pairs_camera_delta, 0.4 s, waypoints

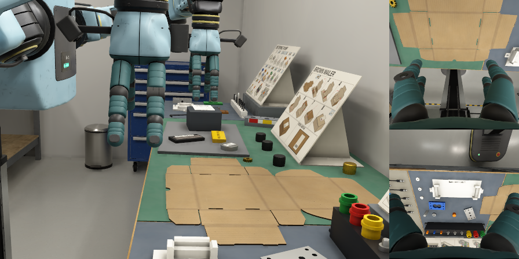R -65 -1 493, -5 97 22, -8 -23 97, 112, tips 19 -94 113, 19 94 113, -19 94 113, -19 -94 113. L 17 -87 929, -5 97 22, 8 23 -97, 112, tips 19 66 131, 19 -66 131, -19 -66 131, -19 66 131. Base. Camera 357, 4 -97 -22

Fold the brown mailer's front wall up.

R: position x=+0 y=+0 z=+0 rotation rx=-0.1 ry=+0.0 rz=-0.1 thumb thumb_x=+0 thumb_y=+21 thumb_z=+14 index index_x=+0 index_y=-21 index_z=+14 middle middle_x=+0 middle_y=-21 middle_z=+14 ring ring_x=+0 ring_y=+21 ring_z=+14 | L: position x=-4 y=+14 z=+21 rotation rx=-1.6 ry=-2.7 rz=-2.1 grip=-32 thumb thumb_x=+0 thumb_y=-20 thumb_z=+0 index index_x=+0 index_y=+19 index_z=+0 middle middle_x=+0 middle_y=+19 middle_z=+0 ring ring_x=+0 ring_y=-19 ring_z=+0 | base forward=+0 left=-1 turn_left=+0.0
